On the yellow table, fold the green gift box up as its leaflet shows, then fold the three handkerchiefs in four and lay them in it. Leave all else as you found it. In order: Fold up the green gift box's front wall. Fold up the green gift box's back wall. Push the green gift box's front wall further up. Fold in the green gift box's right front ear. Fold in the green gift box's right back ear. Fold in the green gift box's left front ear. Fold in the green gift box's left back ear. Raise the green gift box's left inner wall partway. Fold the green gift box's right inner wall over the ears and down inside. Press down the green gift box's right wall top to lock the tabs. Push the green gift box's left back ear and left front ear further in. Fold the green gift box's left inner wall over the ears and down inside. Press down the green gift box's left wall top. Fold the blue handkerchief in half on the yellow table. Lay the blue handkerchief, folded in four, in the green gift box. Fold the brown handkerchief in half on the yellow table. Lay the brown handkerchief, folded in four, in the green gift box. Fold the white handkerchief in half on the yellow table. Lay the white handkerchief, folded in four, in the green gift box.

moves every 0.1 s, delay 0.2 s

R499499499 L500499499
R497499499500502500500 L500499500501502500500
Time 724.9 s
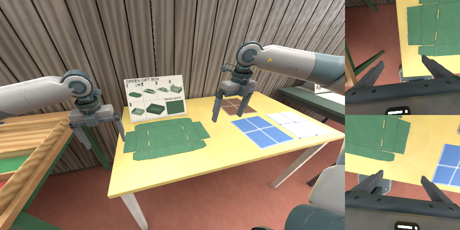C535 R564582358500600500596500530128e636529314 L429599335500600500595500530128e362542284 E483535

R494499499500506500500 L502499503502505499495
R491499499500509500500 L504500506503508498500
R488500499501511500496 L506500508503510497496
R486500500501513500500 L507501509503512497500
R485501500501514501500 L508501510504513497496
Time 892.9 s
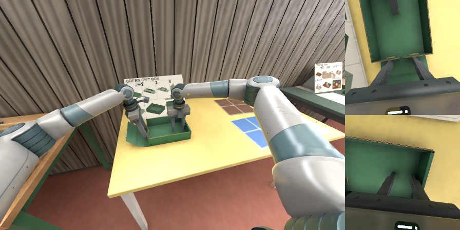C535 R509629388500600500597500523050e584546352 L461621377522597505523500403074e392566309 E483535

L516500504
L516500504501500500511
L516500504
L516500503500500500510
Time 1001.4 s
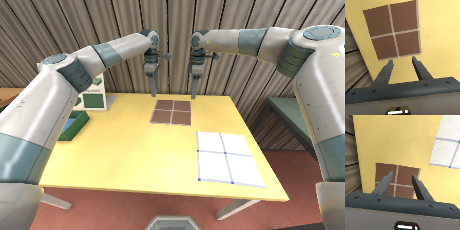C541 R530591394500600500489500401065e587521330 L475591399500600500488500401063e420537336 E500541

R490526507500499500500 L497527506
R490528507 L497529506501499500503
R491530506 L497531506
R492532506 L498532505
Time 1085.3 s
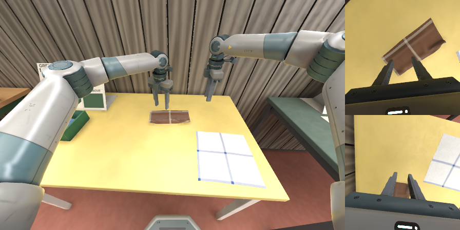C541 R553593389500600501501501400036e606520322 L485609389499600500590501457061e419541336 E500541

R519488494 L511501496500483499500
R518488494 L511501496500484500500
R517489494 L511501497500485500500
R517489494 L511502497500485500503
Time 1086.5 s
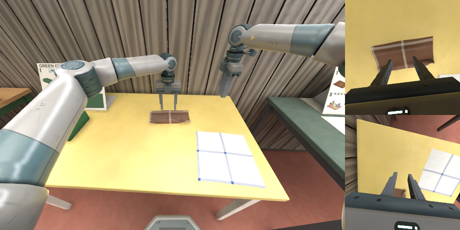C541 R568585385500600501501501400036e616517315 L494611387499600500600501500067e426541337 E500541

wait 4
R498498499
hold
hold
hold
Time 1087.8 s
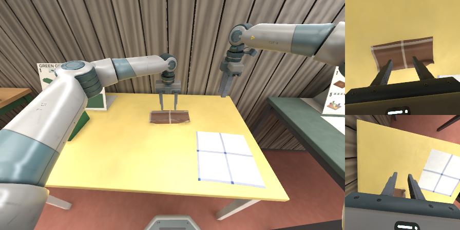C541 R568585385500600500501500400036e616517315 L495612387500600500600500501067e426541337 E500541

L500516497
L500516497500499499500
L499517497
L499517498
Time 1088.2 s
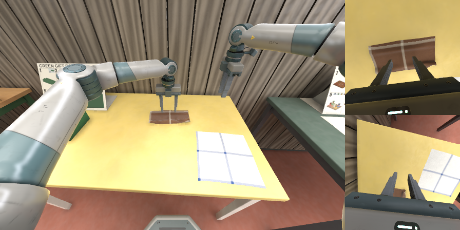C541 R568585385500600500501500400036e616517315 L495617386500600500600500502067e425544338 E500541

L499517498
L499516499
L499514499
L499513499
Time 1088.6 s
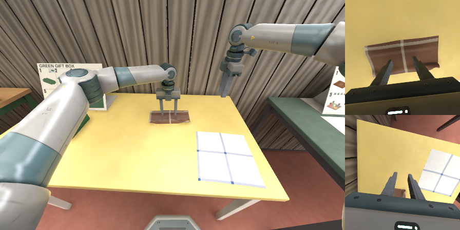C541 R568585385500600500501500400036e616517315 L495622386500600500600500502067e424548338 E500541

hold
hold
hold
hold
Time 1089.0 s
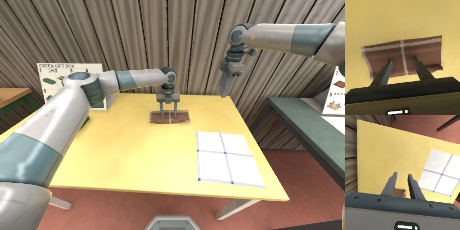C541 R568585385500600500501500400036e616517314 L495626386500600500600500502067e424550338 E500541

hold
hold
hold
hold
L499499500
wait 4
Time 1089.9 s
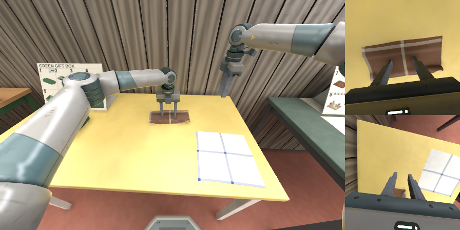C541 R568585385500600500501500400036e616517315 L495626386500600500600500502067e424550338 E500541

L499501498
L499502498
L499503499
L499503499
L499503499
L499503499500500500493
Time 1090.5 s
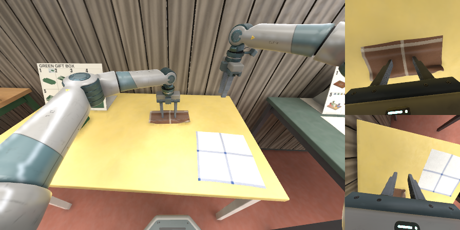C541 R568585385500600500501500400036e616517315 L495627386500600500600500502067e424551338 E500541

hold
hold
hold
L499503499500500500493
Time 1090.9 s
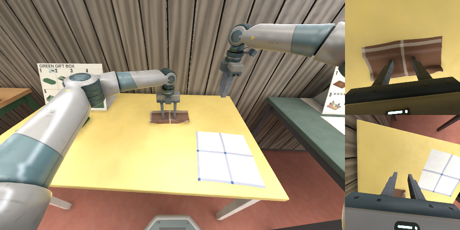C541 R568585385500600501501501400036e616517315 L495627387500600500600500502060e425551338 E500541

hold
L499503499500500500494
hold
L499502499500500500493
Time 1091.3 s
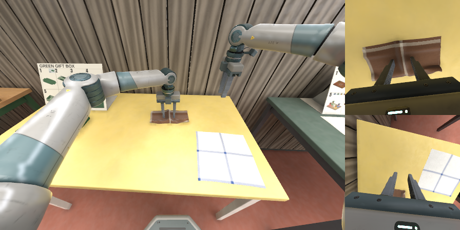C541 R568585386500600500501500400036e616517315 L495627387500600500600500502048e425551338 E500541

hold
L499503499500500500493
hold
L499502498500500500493
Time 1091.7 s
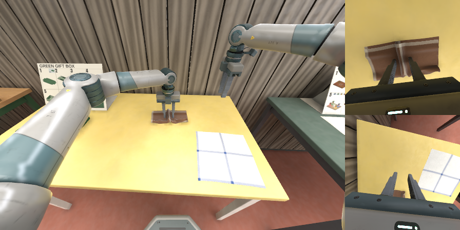C541 R568585385500600500501500400036e616517315 L495627387500600500600500502034e425551338 E500541

hold
L499503498500500500493
hold
L499503499500500500493
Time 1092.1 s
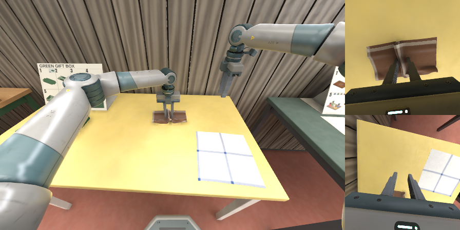C541 R568585385500600500501500400036e616517315 L495627387500600500600500502021e424551338 E500541

L499502499
L499502499500500500494
L499503498
L500503498500500500494
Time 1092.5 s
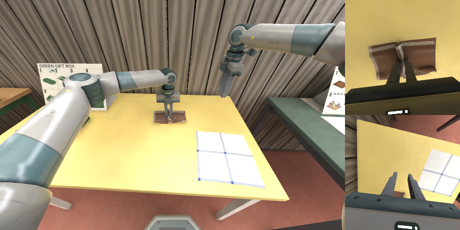C541 R568585385500600501501501400036e616517315 L495627387500600500600500502011e425551338 E500541

L500503498500500500494
L500503499500500500495
L499502499500500500495
L499503499500500500495
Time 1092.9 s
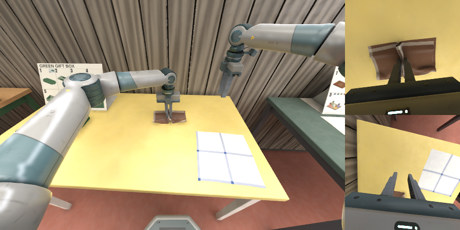C541 R568585385500600501501501400036e616517315 L495627387500600501600500502010e425551338 E500541

hold
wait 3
L499498499
L500497498
L500494498500501499500
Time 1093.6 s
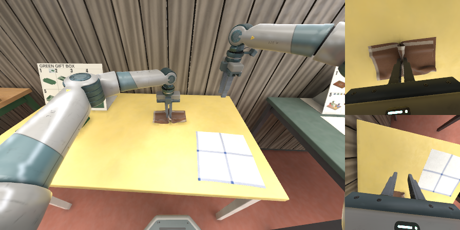C541 R568585386500600500501500400036e616517315 L494627387500600501600500502008e425551338 E500541

L500491498
L500487499
L500485499
L500485499499500500500
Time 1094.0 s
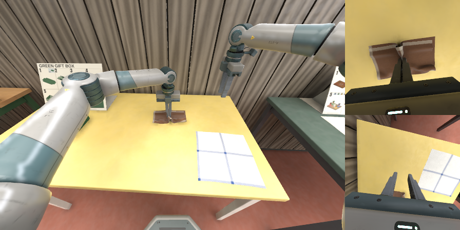C541 R568585385500600500501500400036e616517314 L495624386500600500600500501003e424550338 E500541

L499485499
L499487499
L499489499
hold
